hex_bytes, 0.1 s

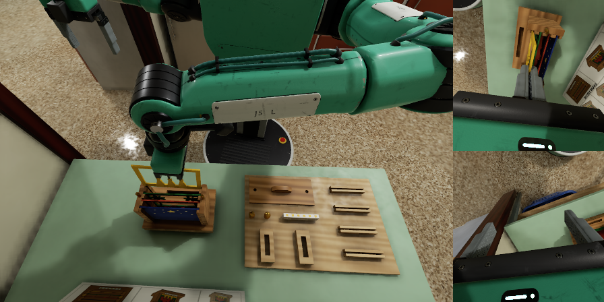R -348 320 528, 0 100 0, 97 0 -25, 110. L -111 415 214, -9 100 1, -4 0 -100, 2. Base. Camera 656, -2 85 53, 100 2 0

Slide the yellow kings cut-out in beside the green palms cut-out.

8008008008008008000007F88008107FE82C7FFFEE800800800
